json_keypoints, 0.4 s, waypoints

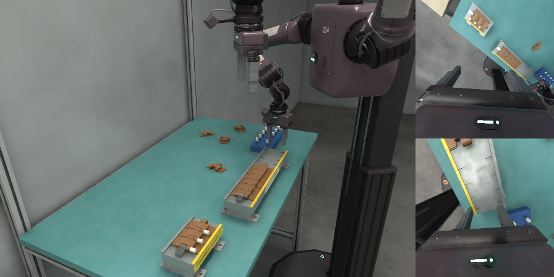R 211 -157 119, 0 0 -100, 69 -73 0, 55. L 437 264 482, 0 0 -100, 0 -100 0, 110. Base. Camera 614 1037 684, -9 -91 -41, -99 11 -3
{"right": {"points": [210.9, -157.4, 239.3, 184.9, -129.6, 119.5, 236.3, -184.4, 119.2]}, "left": {"points": [436.8, 264.2, 601.7, 436.7, 199.3, 481.6, 436.7, 329.3, 481.7]}, "base": [0.0, 0.0, 0.000]}

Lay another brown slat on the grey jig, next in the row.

{"right": {"points": [229.4, -188.1, 239.2, 205.5, -156.5, 119.4, 251.9, -219.3, 119.0]}, "left": {"points": [437.7, 265.9, 601.0, 437.5, 200.9, 481.0, 437.5, 330.9, 481.0]}, "base": [0.1, 0.1, 0.000]}
